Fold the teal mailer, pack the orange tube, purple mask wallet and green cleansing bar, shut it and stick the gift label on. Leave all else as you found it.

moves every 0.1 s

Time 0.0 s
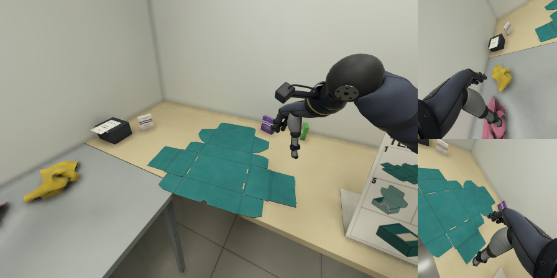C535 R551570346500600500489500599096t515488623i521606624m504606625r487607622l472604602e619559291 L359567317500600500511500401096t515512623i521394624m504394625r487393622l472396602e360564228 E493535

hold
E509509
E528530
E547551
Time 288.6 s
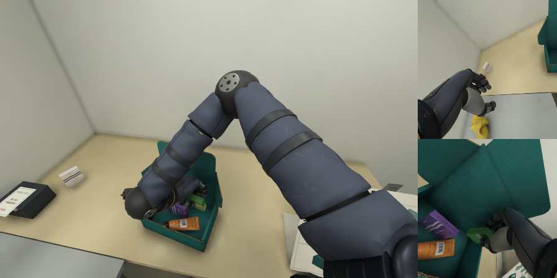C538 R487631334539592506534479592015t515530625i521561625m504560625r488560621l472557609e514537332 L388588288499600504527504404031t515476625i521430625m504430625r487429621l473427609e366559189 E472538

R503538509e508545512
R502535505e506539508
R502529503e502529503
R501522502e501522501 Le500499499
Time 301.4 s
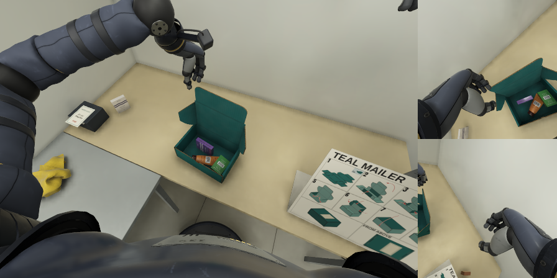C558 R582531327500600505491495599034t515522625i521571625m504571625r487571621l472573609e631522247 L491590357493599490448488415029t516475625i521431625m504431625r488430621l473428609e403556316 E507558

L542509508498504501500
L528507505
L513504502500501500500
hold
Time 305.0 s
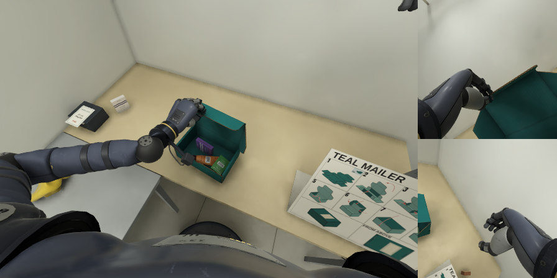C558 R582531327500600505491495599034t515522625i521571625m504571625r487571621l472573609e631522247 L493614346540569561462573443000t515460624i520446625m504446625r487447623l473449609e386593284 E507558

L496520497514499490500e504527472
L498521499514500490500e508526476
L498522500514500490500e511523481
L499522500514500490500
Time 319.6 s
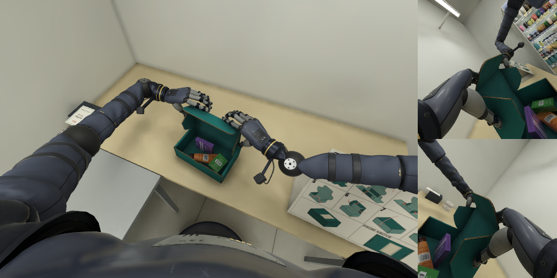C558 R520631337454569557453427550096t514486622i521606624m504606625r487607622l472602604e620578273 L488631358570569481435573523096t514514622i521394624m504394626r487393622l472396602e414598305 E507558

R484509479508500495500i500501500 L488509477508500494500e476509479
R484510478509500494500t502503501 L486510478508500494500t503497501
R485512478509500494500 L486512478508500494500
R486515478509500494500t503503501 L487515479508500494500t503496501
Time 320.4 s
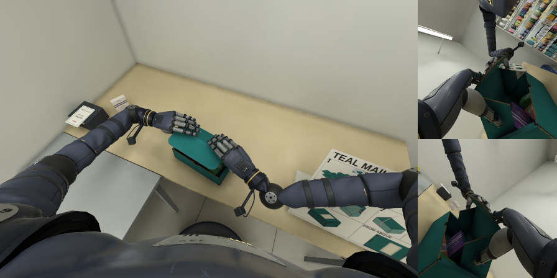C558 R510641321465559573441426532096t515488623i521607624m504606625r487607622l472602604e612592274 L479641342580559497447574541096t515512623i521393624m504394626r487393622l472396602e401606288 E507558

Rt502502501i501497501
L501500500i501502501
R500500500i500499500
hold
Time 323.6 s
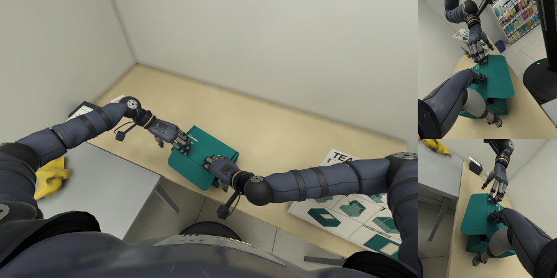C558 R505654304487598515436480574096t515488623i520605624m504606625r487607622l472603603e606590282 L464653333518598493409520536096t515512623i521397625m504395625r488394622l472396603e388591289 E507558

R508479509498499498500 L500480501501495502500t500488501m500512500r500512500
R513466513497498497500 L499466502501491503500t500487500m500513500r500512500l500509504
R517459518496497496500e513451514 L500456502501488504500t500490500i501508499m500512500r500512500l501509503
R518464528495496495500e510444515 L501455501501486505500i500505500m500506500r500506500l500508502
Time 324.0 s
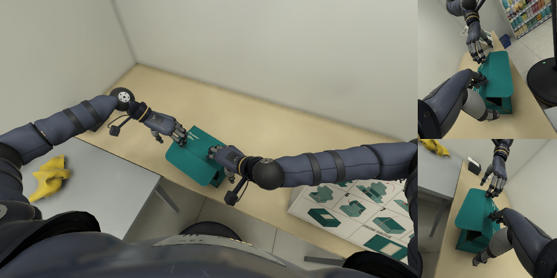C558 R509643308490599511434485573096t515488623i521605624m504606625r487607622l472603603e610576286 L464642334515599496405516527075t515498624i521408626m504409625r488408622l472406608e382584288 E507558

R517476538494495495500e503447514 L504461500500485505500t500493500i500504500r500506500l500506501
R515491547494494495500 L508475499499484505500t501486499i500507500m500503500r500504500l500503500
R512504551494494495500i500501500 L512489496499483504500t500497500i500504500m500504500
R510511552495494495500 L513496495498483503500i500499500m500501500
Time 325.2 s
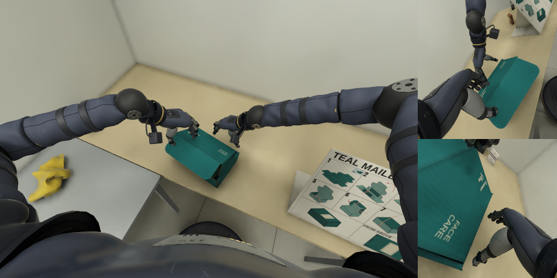C558 R518658348504600496423506563096t515488623i521606624m504606625r487607622l472603603e590561304 L478627328498600496411496454057t515489625i521417626m504417625r488417622l473414609e383581291 E507558

Re500505499 L514499494499482503500
L514499494499482504500
R501500499 L513499494499484504500
L511499496499487503500
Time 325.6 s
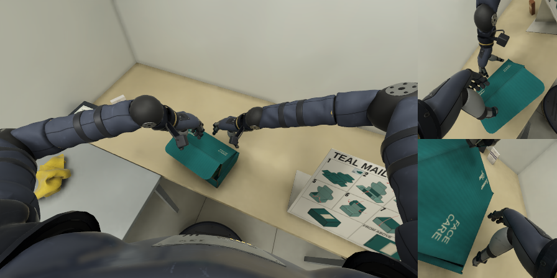C558 R518660349504600497423506563096t515488623i521606624m504606625r487607622l472603603e590563304 L484627326494600493429491431057t515489625i521417626m504417625r488417622l473414609e391586296 E507558

L508499498499490502500
hold
hold
hold
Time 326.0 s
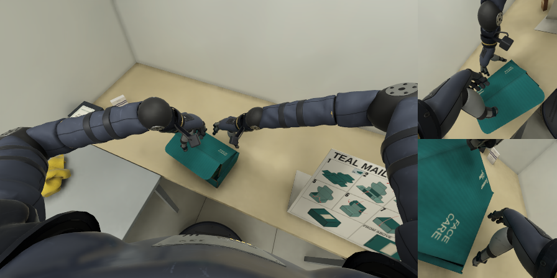C558 R518661349504600496423506563096t515488623i521606624m504606625r487607622l472603603e590563304 L486626325493599491435489425057t515489625i521417626m504417625r488417622l473414609e394588298 E507558

L500500499
hold
hold
R498501497 L499509498501500499500
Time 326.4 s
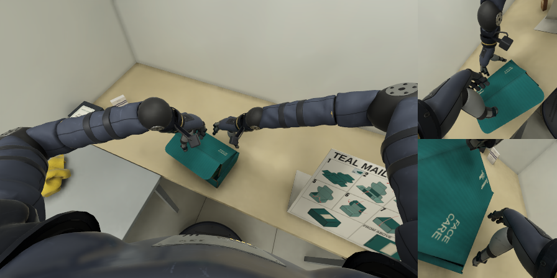C558 R518661349504600496423506563096t515488623i521606624m504606625r487607622l472603603e590563304 L486626325493599491435489425057t515489625i521417626m504417625r488417622l473414609e394588298 E507558

R496502494 L498518496503500498500
R495502492501501500500 L497521495504500497500
R495501493 L498520497505500496500
L500518499507500494500
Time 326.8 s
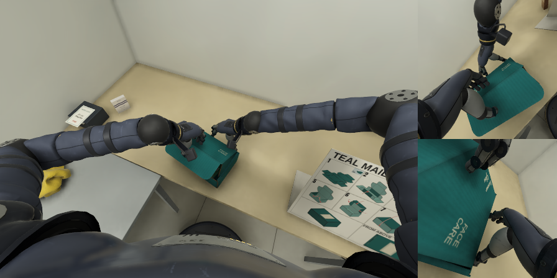C558 R516661346504600497423505564096t515488623i521606624m504606625r487607622l472603603e591566303 L486636324498600498435497424057t515489625i521417626m504417625r488417622l473414609e391592293 E507558

L501515502509500492500
Ri500499500 L502512503510500491500
L503511505510499492500
L505510507506500495500t500498500
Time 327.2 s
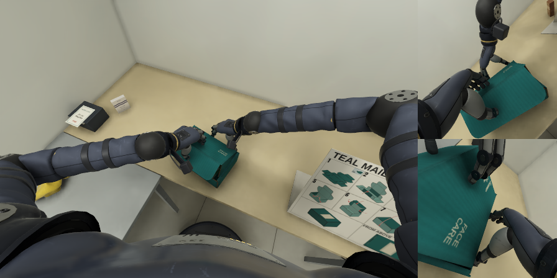C558 R516661346504600497423505564096t515488623i521605624m504606625r487607622l472603603e591566303 L487640325509599510436514425060t515492625i521417626m504417625r488417622l473414609e387595285 E507558

L508509510501500499500t500496500
Ri501501500 L510508513497500503500
L510508513494500505500t500494500
L507509509495500504500t501492500e513500515
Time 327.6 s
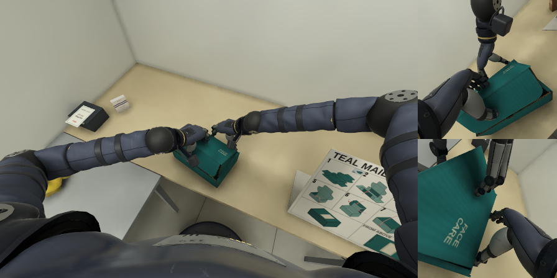C558 R516661346504600497423505564096t514488623i520606624m504606625r487607622l472603603e591566303 L490644330506600507435510424063t514494624i521417626m504417625r488417622l473414609e392597288 E507558

L503511504499500501500t501491500
Rt502500500 L498512498505500496500i500503500m500502500r500505500l500506500
L494514493508500493500i500504500
L493514491509500493500m500503500
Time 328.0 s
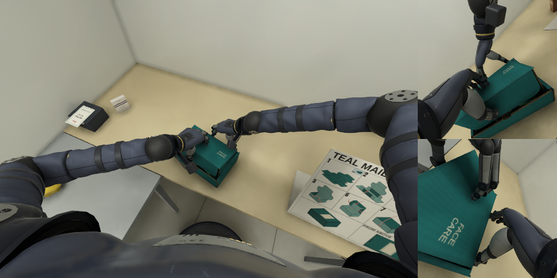C558 R516661346504600497424505564096t515488623i521606624m504606625r487607622l472603603e591566303 L489649329512598514436518426063t515494624i521417626m504415625r488421622l473420609e391599285 E507558

L493513491507500494500
Ri502499500 L495509494504500496500m500505499
hold
Rt499500500i500499500 L499502499
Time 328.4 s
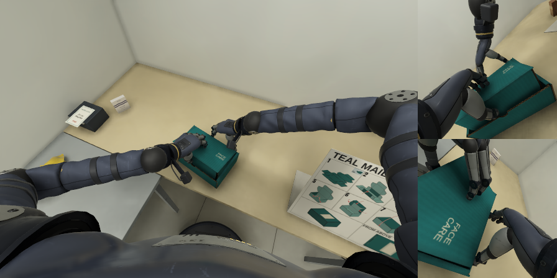C558 R516661346504600497423505564096t516488623i522605624m504606625r487607622l472603603e591566303 L488651328517596520437526427063t515494624i521416626m504415625r488421622l473420609e387600278 E507558

Lt499493500r500501500
Ri500501500
Ri500501500
hold
hold
Ri499500500
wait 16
Lt498492500
hold
hold
hold
hold
L496498495
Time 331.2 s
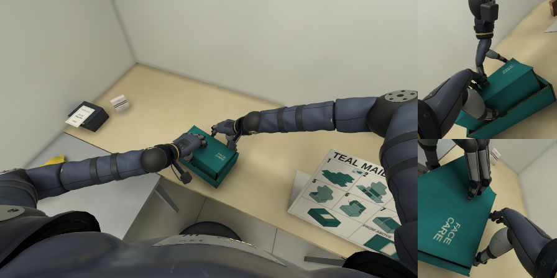C558 R516661346504600497423505564096t515488623i521606624m504606625r487607622l472603603e591566303 L488651328517596520437526427063t514494624i521416626m504415625r488421622l473420609e387600278 E507558

L492495492498500501500
L490496491497500502500
L491501491497500503500t502494499i500505499m500504500r500501500l500503500
L494507492496500504500t502503500i500499500m500499501r500495500l500497500
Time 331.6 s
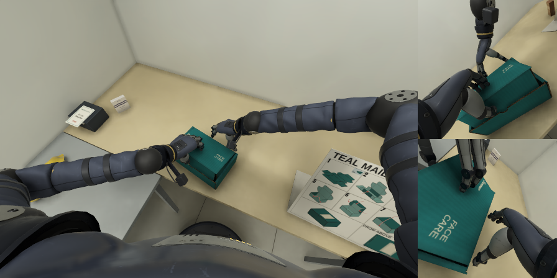C558 R516661346504600497423505564096t515488623i521606624m504606625r487607622l472603603e591566303 L485650325516597518436524427053t513487624i521419626m504418625r488422622l473420609e384598277 E507558

L496513494494500505500i500498500m500498501
L498512497494500505500i500497500r500495500
Ll500497500
hold
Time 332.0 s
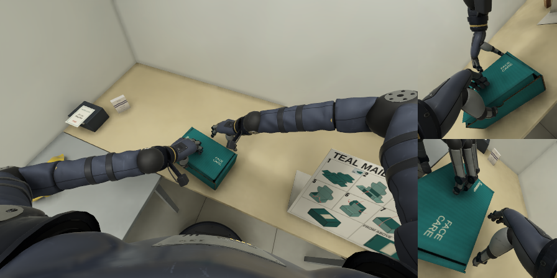C558 R516661346504600497423505564096t515488623i521606624m504606625r487607622l472603603e591566303 L484654322510599511435515425058t515489624i521417625m504417625r488417622l473417609e385598278 E507558

L500500500500500500500l500498500
hold
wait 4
L500505500497500502500
L500509500495500504500
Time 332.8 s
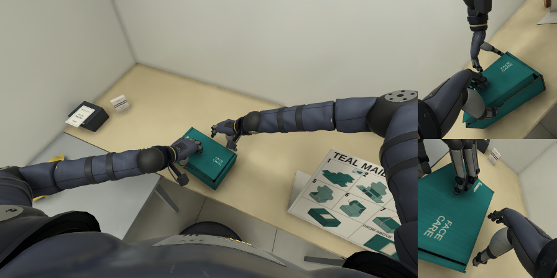C558 R516661346504600497423505564096t515488623i521606624m504606625r487607622l472603603e591566303 L484654322509599510435513425058t515490624i521417625m504417625r488417622l473415609e386598279 E507558

L500511500495500504500m500501500
L500510500
L500506499499500501500
L499503499
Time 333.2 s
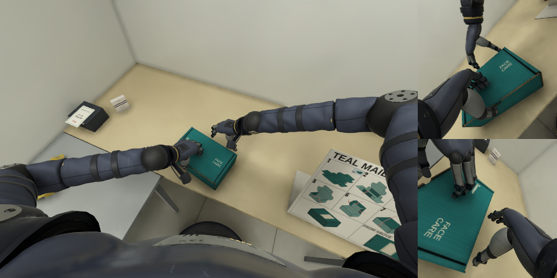C558 R516661346504600497423505564096t515488623i521606624m504606625r487607622l472603603e591566303 L483657322505600506435508425058t515490624i521417625m504417625r488417622l473415609e387599280 E507558

Li500501500
hold
hold
hold
hold
hold
hold
hold
hold
Lm500502501
hold
hold
hold
L499503499
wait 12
Lm501502501
hold
hold
hold
hold
Lm500502500
hold
hold
hold
hold
Lm500503500
hold
hold
Lm499503501
hold
hold
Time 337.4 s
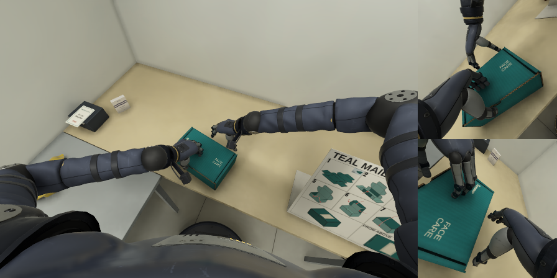C558 R516661346504600497423505564096t515488623i521606624m504606625r487607622l472603603e591566303 L483657322505600506435508425058t515490624i521417625m504417625r488417622l473415609e387599280 E507558

hold
hold
hold
Lm501502500
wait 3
R503493504 L499493499
R505484507 L499482499
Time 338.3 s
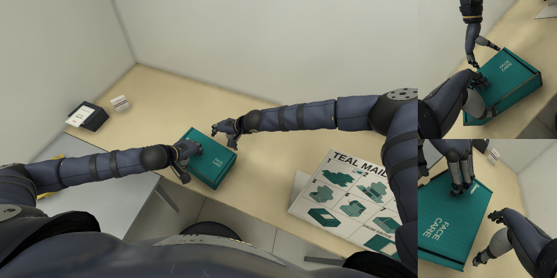C558 R517659347504600497423505564096t515488623i521606624m504606625r487607622l472603603e591565303 L483655322505600506435507425057t515490624i521417625m504419625r488417622l473415609e387598280 E507558

R504474506 L501469500m499500500
R503466503 L500464500m500499500
R502457501e509468498 L500474500m500498500
R504452499500502500500t500509501i500492501m500495500r500496500l500496502e511465496 L500488500e500495503
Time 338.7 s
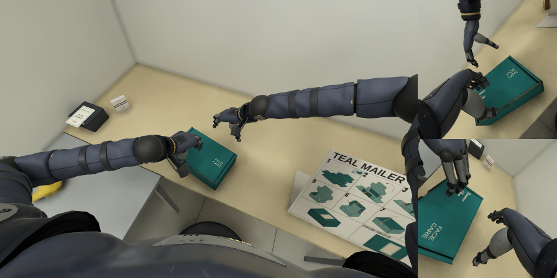C558 R518644348504600498424505564096t515488623i521606624m504606625r487607622l472603603e594555303 L483644322505600505435507424057t515490624i521417625m504418625r488417622l473415609e386595283 E507558

R514453495499509502500t500517501i500484501m500487500r500488500l500490505e522470487 Le500498504
R526458490499516503500i500485501m500487500l500490505 L500499500
R538464487500519503500t500513500i500488500m500487500r500489500l500488504
R546469485500520503500t500514500i500488500m500488500r500489500l500489502
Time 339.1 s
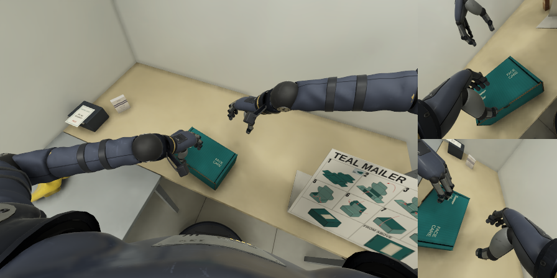C558 R528627345500600497438502578071t515505624i521589625m504592625r487594622l472592608e608544293 L483643322505600505435507425058t515490624i521417625m504417625r488417622l473415609e386593284 E507558

R549474484500519502500t500515500i500488500m500488500r500488500l500488501e539490461
R549477484500517501500t500514500i501488500m499488500r500488500l500489500e535490459
R549479485501516500500t500510500i501488500m499488500r500488500l500489500e533493456
R550480484501515500500t500507500i500495500m500488500r500488500l500496500e531496452
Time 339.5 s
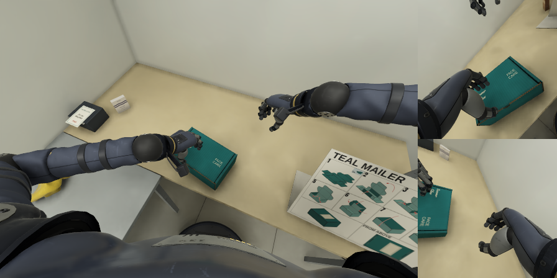C558 R552616337497600499463499593037t515522624i521572625m504575625r487578622l472574610e624541275 L483643322505600505435507425058t515490624i521417625m504417625r488417622l473415609e386593284 E507558

R551480484501514499500t500501500i500495500m500495500r500493500l500496500e527498450
R551480483501514499500t500502500m500495500r500494500e523500449
R548480484502514499500i500497500m500501500l500497500
R544480485503513498500i500499500m500498500
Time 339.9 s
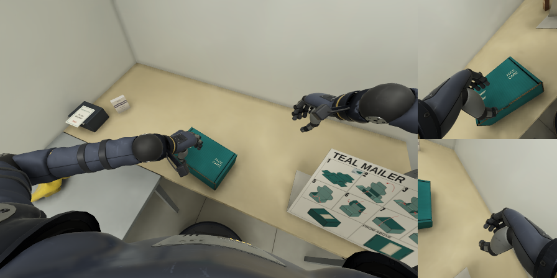C558 R573607330498600503484497599030t515524624i521569625m504571625r487570622l472572610e634541253 L483643322505600505435507425058t515490624i521417625m504417625r488417622l473415609e385593284 E507558

R535484488502509498500t500503500i500498500
R524489492501506499500t500501500i499500500 L500500500
R511494496i500501500
R503498499500501499500t500499500i500501500
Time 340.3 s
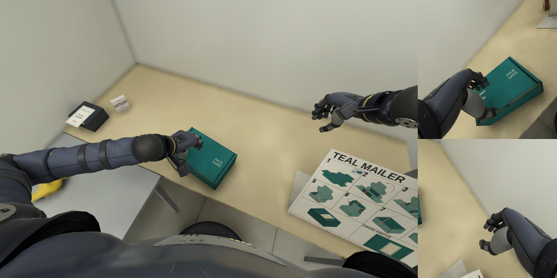C558 R582603327499600505492495600028t515526624i521568625m504569625r487570622l472571610e637544240 L483643322505600505435507425058t515490624i521417625m504417625r488417622l473415609e385593284 E507558

hold
hold
hold
B500500504
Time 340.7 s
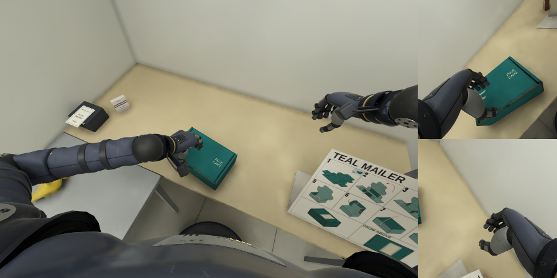C558 R582603327500600505492495600029t515525624i521569625m504569625r487570622l472571610e637544240 L483643322505600505435507425058t515490624i521417625m504417625r488417622l473415609e386593284 E507558

B501500510
B502500519
B503500527
B503500534
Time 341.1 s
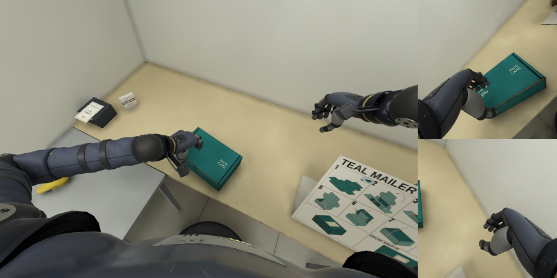C558 R582603327500600505492495600029t515525624i521569625m504569625r487570622l472571610e637544238 L483643322505600505435507425058t515490624i521417625m504417625r488417622l473415609e386593285 E507558

R498500501 L499500500 B504500540
B504500547
L499500500 B505500553
B506500559
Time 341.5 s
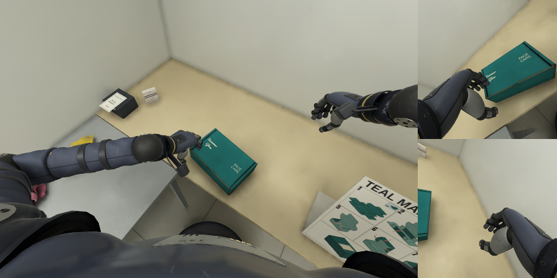C558 R581603327500600505492495600029t515525624i521569625m504569625r487570622l472571610e637544237 L483643322505600505435507425058t515490624i521417625m504417625r488417622l473415609e387593286 E507558

B506500564
R499500501 B506500569
L499500499 B507501573
B508501577
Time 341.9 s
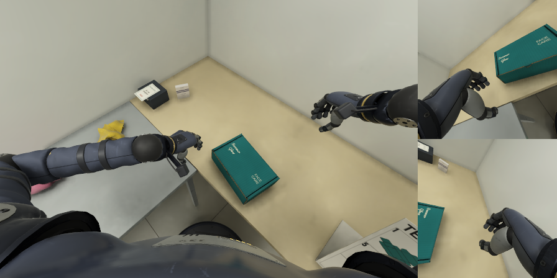C558 R581603327500600505492495600029t515525624i521569625m504569625r487570622l472571610e637544236 L483643322505600505435507425058t515490624i521417625m504417625r488417622l473415609e387593287 E507558

B508501579
B508501581
B508501583
B508501584
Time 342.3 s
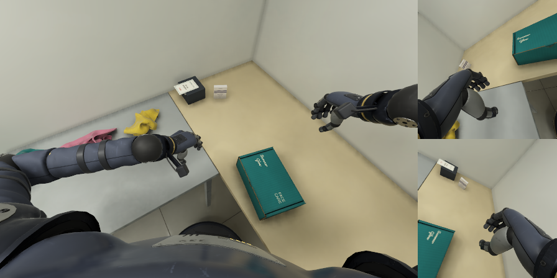C558 R581603327500600505492495600029t515525624i521569625m504569625r487570622l472571610e637544241 L483643322505600505435507425058t515490624i521417625m504417625r488417622l473415609e385593283 E507558

R499500500 B508501584
B507501583
B507501582
B508501580
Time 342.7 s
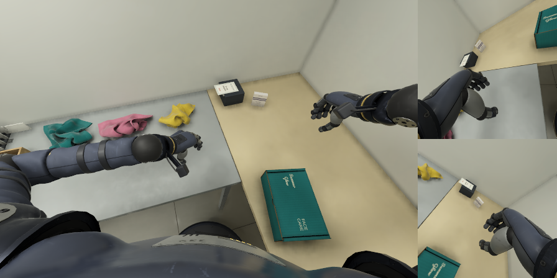C558 R581603328500600505492495600029t515525624i521569625m504569625r487570622l472571610e637544241 L483643322505600505435507425058t515490624i521417625m504417625r488417622l473415609e385593283 E507558

B508501577
B507501573
B506501569
B506501565
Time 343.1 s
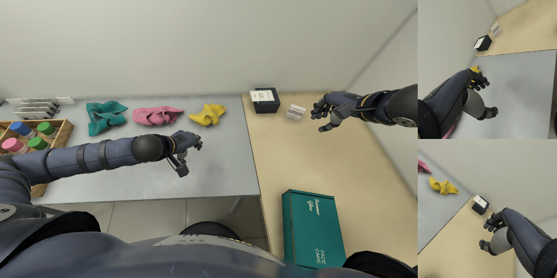C558 R581603328500600505492495600029t515525624i521569625m504569625r487570622l472571610e637544237 L483643322505600505435507425058t515490624i521417625m504417625r488417622l473415609e387593286 E507558

R500499498 B506501560
B505501555
R501500500 B504501549
B504501542
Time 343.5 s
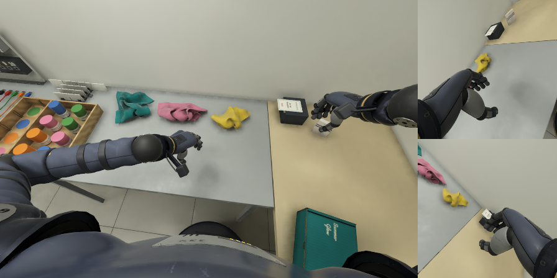C558 R581603327500600505492495600029t515525624i521569625m504569625r487570622l472571610e637544238 L483643322505600505435507425058t515490624i521417625m504417625r488417622l473415609e386593285 E507558

B503501535
R501500499 L501500500 B502501528
B502501521
B501501513
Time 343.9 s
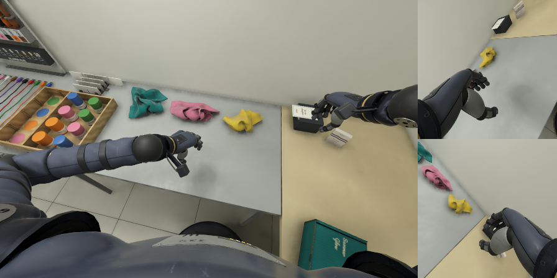C558 R582603327500600505492495600029t515525624i521569625m504569625r487570622l472571610e637544241 L483643322505600505435507425058t515490624i521417625m504417625r488417622l473415609e386593284 E507558

R501500499 L501500500
hold
hold
hold
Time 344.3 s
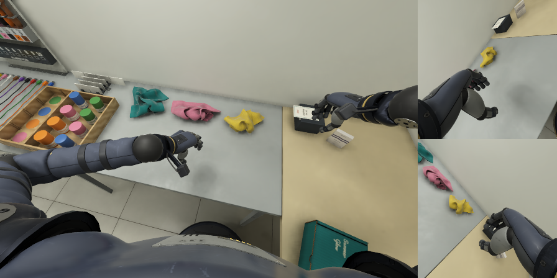C558 R582603327500600505492495600029t515525624i521569625m504569625r487570622l472571610e637544240 L483643322505600505435507425058t515490624i521417625m504417625r488417622l473415609e385594284 E507558

hold
B500500500 E498499
E483492
E455477
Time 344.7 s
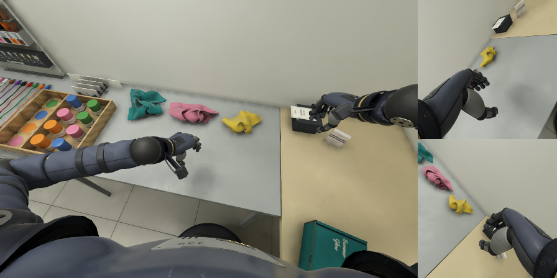C557 R578603330500600505488495599029t515525624i521569625m504569625r487570622l472571610e637545245 L480644321505600505437507422058t515490624i521417625m504417625r488417622l473415609e384594279 E505557

E423460
E399448
E392444
E405451
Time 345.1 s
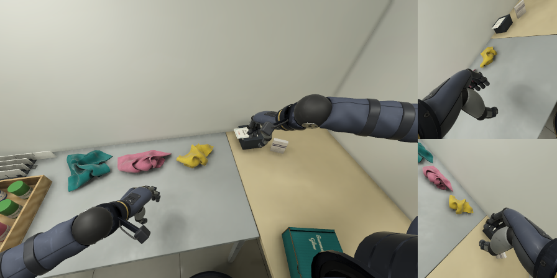C547 R540607349498600505455495589029t515525624i521569625m504569625r487570622l472571610e624548289 L450647307502600507468507405058t515490624i521417625m504417625r488417622l473415609e374597235 E485547

E436467
hold
hold
hold
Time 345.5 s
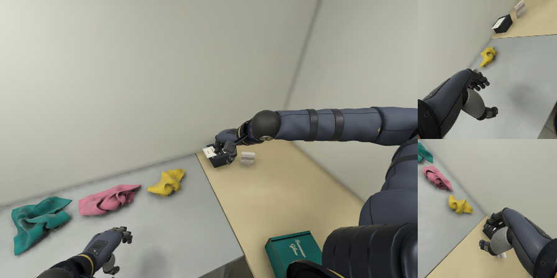C540 R512609354497600504436495577029t515525624i521569625m504569625r487570622l472571610e608551314 L435649293501600507490507401058t515490624i521417625m504417625r488417622l473415609e376600206 E472540

hold
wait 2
R499503501504503502500
R498506504508506504500
R497512507513509506500
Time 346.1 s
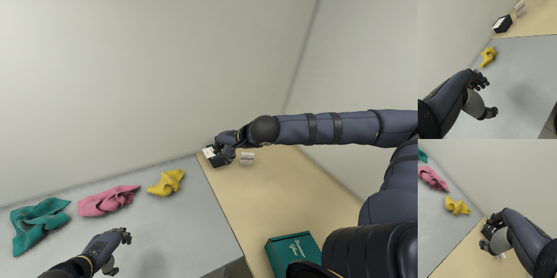C540 R512610354495600508439491578029t515525624i521569625m504569625r487570622l472571610e608552314 L434649293501600507490507401058t515490624i521417625m504417625r488417622l473415609e376600206 E472540

R495517510518511507500
R493523514520512508500
R491527518522512509500e478522521 Le500500500
R489533523523512510500
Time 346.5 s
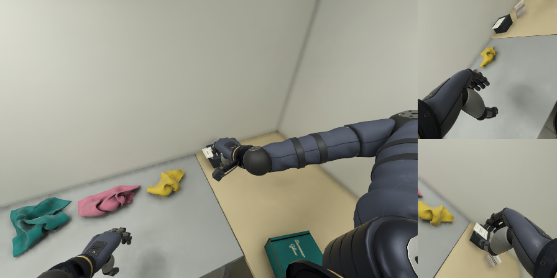C540 R509620362488591539457460581029t515525624i521569625m504569625r487570622l472571610e602558320 L434649293501600507490507401058t515490624i521417625m504417625r488417622l473415609e376600206 E472540

R488538526523511510500
R487543529523510510500
R487546531523508509500e451544520
R488548533522506508500e449546513
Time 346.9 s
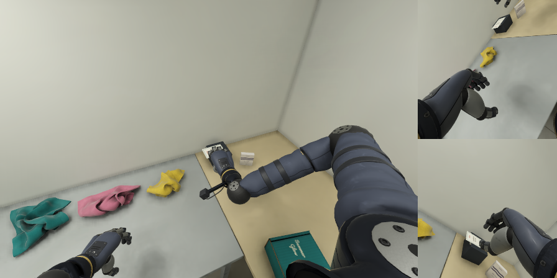C540 R504635373485574565474433570029t515525624i521569625m504569625r487570622l472571610e584575330 L434649293501600507490507401058t515490624i521417625m504417625r488417622l473415609e376600206 E472540

R488547534521505508500e449548505
R490544531518504508500e452547498
R491539529516503507500
R493532526513502505500
